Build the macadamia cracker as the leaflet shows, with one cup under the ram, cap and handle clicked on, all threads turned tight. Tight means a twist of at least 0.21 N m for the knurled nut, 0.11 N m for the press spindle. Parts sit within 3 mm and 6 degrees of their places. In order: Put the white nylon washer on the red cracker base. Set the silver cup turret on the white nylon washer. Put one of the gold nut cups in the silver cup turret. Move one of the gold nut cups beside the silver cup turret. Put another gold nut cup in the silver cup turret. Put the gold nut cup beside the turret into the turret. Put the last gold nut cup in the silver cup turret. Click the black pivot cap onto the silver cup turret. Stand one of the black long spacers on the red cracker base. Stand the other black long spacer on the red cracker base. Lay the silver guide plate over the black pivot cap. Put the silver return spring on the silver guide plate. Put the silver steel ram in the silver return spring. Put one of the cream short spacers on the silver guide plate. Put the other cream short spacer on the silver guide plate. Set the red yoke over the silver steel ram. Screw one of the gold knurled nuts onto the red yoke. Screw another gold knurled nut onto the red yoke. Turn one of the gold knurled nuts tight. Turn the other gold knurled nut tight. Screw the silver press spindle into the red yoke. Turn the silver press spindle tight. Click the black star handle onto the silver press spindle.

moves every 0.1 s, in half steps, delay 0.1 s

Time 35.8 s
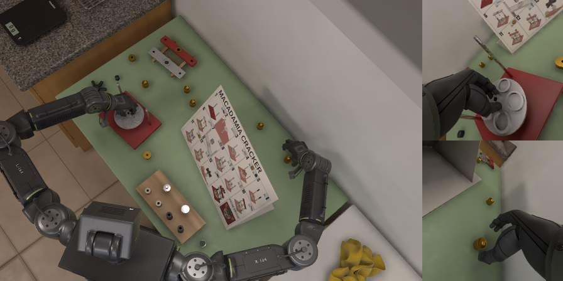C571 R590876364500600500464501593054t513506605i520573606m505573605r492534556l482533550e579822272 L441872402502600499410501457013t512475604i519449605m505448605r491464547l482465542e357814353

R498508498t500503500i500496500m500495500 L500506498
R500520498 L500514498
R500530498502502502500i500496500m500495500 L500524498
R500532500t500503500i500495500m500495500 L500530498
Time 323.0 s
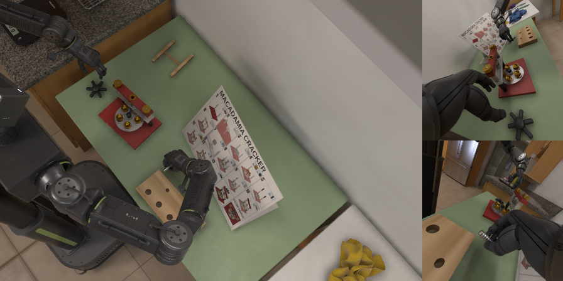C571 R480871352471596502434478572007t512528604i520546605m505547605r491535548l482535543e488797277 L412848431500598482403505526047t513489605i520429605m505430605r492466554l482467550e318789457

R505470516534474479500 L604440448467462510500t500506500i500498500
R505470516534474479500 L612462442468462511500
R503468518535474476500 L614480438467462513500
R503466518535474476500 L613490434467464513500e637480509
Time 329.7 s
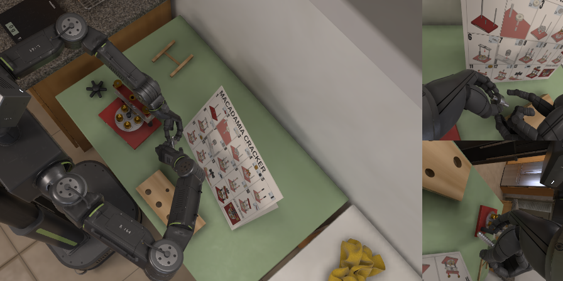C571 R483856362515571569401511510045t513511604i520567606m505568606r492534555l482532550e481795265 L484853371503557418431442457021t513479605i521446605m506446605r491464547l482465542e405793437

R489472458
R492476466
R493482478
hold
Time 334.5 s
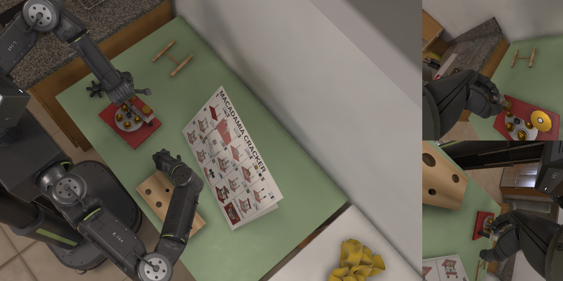C571 R481851354515571569401511510045t513511604i520567606m505568606r492534555l482532550e476793257 L447837409504600496520496402020t513479605i520446605m505446605r491464547l482465542e400748423

hold
L497500500500522500500
L498500501500550500500t502482495i498509497m500507497e483478498
L498500501500588500500
L498500501499616498500m500507498e448484544
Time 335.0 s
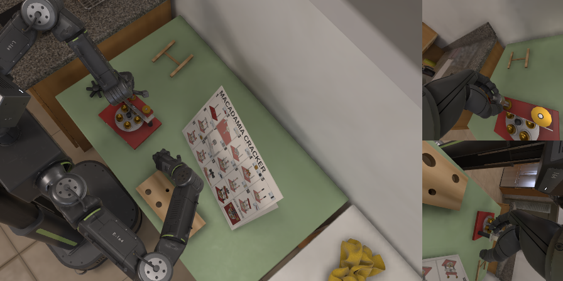C571 R481851354515571569401511510045t513511604i520567606m505568606r492534555l482532550e476793257 L447837409503600496505496400020t513480605i520446605m505446605r491464547l482465542e400747423

L498500501499636498500t501483495m500506498e430520593
L500500500499644498500
L499500498499646498500
L499500498500646497500
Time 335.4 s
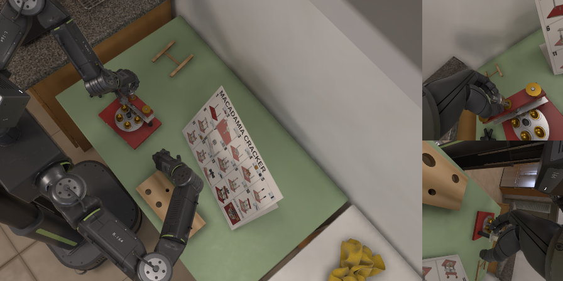C571 R481851354515571569401511510045t513511604i520567606m505568606r492534555l482532550e476793257 L447837409499600494436495423021t514480605i520446605m505446605r491464547l482465542e390747434

L498500497500644497500e416534574
L496500498499642498500e426540564
L494502499499630498500e447530543
L497500500499616498500t500484496m500507498e467530533
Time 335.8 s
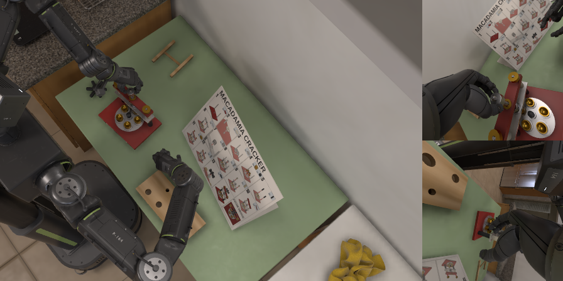C571 R481851354515571569401511510045t513511604i520567606m505568606r492534555l482532550e475793257 L447838408494600497400494493021t513479604i520445605m505445605r491464547l482465542e376752446

L497500500498604497500
L497500500498604497500
L497500500496612498500
L497500500497622500500
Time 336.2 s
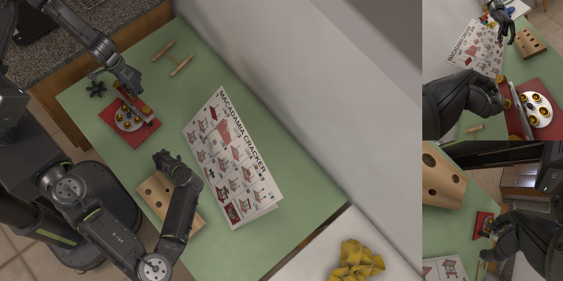C571 R481851354515571569401511510045t513511604i520567606m505568606r492534555l482532550e475793257 L447838408494600501414494551021t513479604i520446605m505445605r491464547l482465542e371759452

L494500499496634501500e541610514
L494502499496642501500
L494502499496646501500e581560474
L494500499496624501500
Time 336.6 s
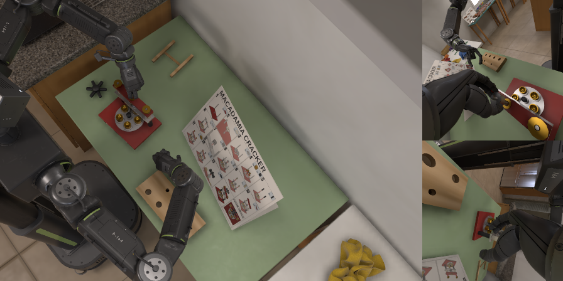C571 R481851354515571569401511510045t513511604i520567606m505568606r492534555l482532550e475793257 L447838408495600505471494595021t513479604i520445605m505445606r491464547l482465542e376777457

L494500499496580501500e555514473
hold
hold
hold
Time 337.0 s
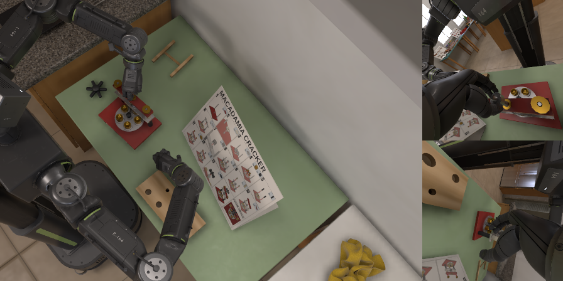C571 R481851354515571569401511510045t513511604i520567606m505568606r492534555l482532550e475793257 L447838408497600504515497599021t513479605i520445605m505445606r491464547l482465542e385782453

hold
L497502502498486497500t501489497i499507498m500506498
L495504504492466493500t500496499i500502499m500502499
L496506505492432493500t500501500i500499500m500499500e442498529
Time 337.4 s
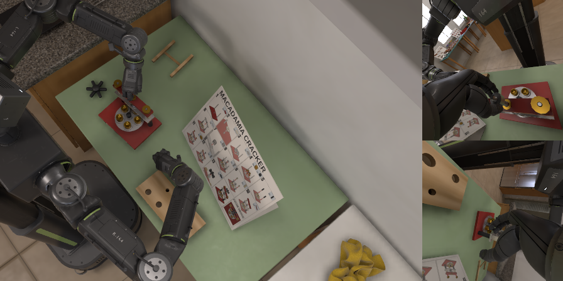C571 R481851354515571569401511510045t513511604i520567606m505568606r492534555l482532550e475793257 L447838408498600503512497599021t512479604i520446605m505445606r491464547l482465542e385781453

L496504505495400494500i500498500m500499500
L497502502498378497500t501502500i500498500m500498500e421450525
L497498502499372498500t501503500i500498500m500499500
L497496500496380498500t500503500i499497500m500498500e457400490
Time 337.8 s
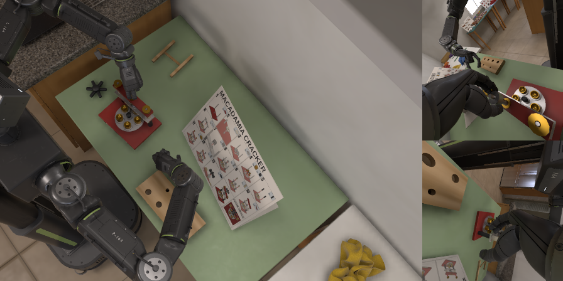C571 R481851354515571569401511510045t513511604i520567606m505568606r492534555l482532550e475793257 L447839409499600502460498592026t512481604i521442605m505442606r491464547l482465542e375779457

L498496497498392497500m500498499
L499496496498404497500e523332417
L496496498499420498500m500498500r500501502l500501501e539340400
L493496498497434500500m500499500r500502505l500502504
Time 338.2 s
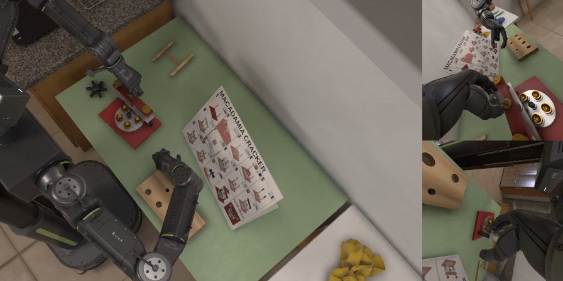C571 R481851354515571569401511510045t513511604i520567606m505568606r492534555l482532550e475793257 L447839408500600501415499552031t512483604i520439605m505439605r491464547l482465542e371760453

L492496499498444501500t500499500r500501504l500501503
L494498499499446498500l501501505
L498498504499440498500r500500502
L500498503500418497500l500501503
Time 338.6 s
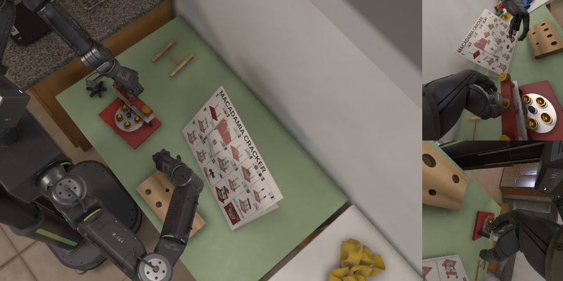C571 R481851354515571569401511510045t513511604i520567606m505568606r492534555l482532550e476793257 L446839408499600500402499522031t513483604i520439605m505439605r492466551l482467547e373750446

L500498500502394499500r500500502e540534503
L499498498502376499500r500500502l500500501
L499496498502368499500e586498452
L499498498502368499500r500500502e596484432
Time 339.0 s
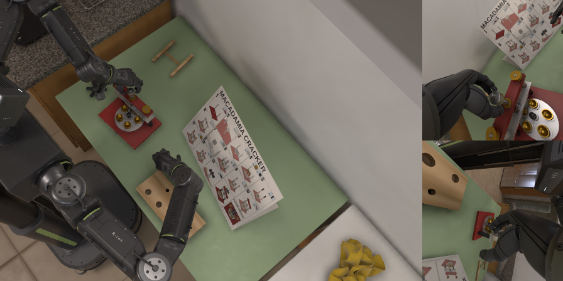C571 R481851354515571569401511510045t513511604i520567606m505568606r492534555l482532550e475793257 L447839409499600499406499465031t513482604i520439605m505439605r492466554l482467549e377756449

L497498500502368499500e599458399
L496500498503368500500e594442373
L496498498503366500500e584450373
L497498500503364500500
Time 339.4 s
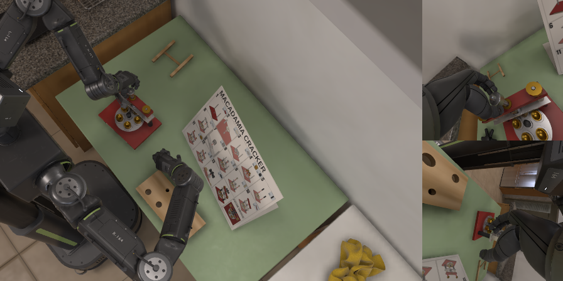C571 R481851354515571569401511510045t513511604i520567606m505568606r492534555l482532550e476793257 L447839409500600499454499411031t513482604i520439605m505439605r492466555l482467550e392752435

L496498498501374502500e557500424
L494500499501412502500
L496498498501452502500
L496498498
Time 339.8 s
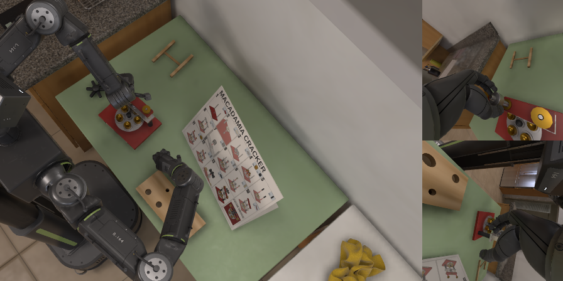C571 R481851354515571569401511510045t513511604i520567606m505568606r492534555l482532550e476793257 L447839409500600500516500401031t513482604i520439605m505439605r492466555l482467550e402749422

hold
hold
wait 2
L497498500499504498500t500497500i500503500m500503500
L497498500499508498500t500495500i500505500m500505500
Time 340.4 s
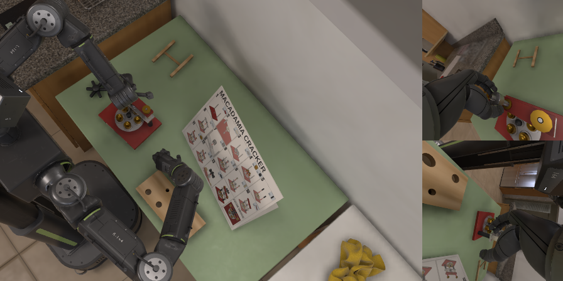C571 R481851354515571569401511510045t513511604i520567606m505568606r492534555l482532550e476793257 L447839408500600500520500402031t513482604i520439605m505439605r492466555l482467550e403749420

L497498500500518500500t500495500m500505500e494502512
L497500500500534500500t500501500i500505500m500505500
L498500501500572500500t500501500i501500500m500503500
L498500501500608500500t500493499i500502499m500502499e455474534
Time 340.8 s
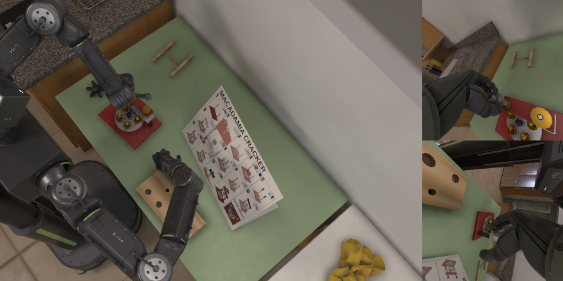C571 R481851354515571569401511510045t513511604i520567606m505568606r492534555l482532550e476793257 L447839408500600500512500401024t513480605i520443606m505444606r492466555l482467550e402749421

L496500498500634500500t501486497i499505499m500503498r500500498l500500498e437484563
L495500496500644500500t501482495i499507498m500505497l501500498e420518603
L494500499499648498500t500484495r500500498
L497500502499648498500t499485496i499508498m500508497r500500498l501499498
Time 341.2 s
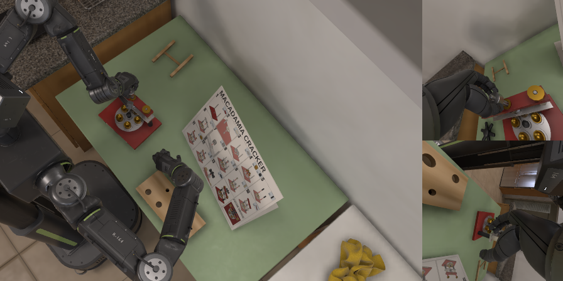C571 R481851354515571569401511510045t513511604i520567606m505568606r492534555l482532550e476793257 L447839408499600500449500414021t514478604i520444605m505443605r492466554l482467548e394747430

L496498501499650498500r500500498
L496498501500644500500r500500498l500500498e407532573
L496498501499622498500e428528554
L496498501498594497500r500500498l500500498
